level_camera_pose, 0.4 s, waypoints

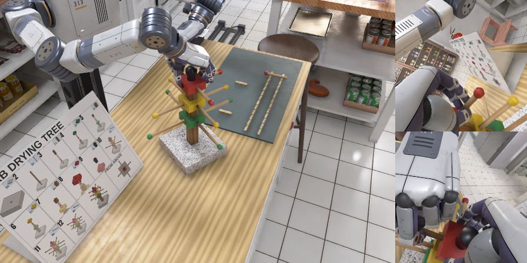R -15 585 810, -6 99 12, 91 0 42, 55, tips 15 9 125, 21 78 125, 3 80 125, -12 83 122, -28 88 110. L -54 594 867, -1 90 -44, 82 26 51, 4, tips 16 -37 124, 24 -56 125, 6 -56 125, -10 -43 56, -22 -41 51. Base. Camera 882, 0 70 71, 100 -1 0
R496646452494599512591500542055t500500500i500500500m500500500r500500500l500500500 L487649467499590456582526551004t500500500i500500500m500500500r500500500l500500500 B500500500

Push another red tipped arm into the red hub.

R496646453494599512591500542040t502535493i499480496m501487497r500496499l500501500 L488649464499590456581527552000t501478491i497512495m499511495l501501501
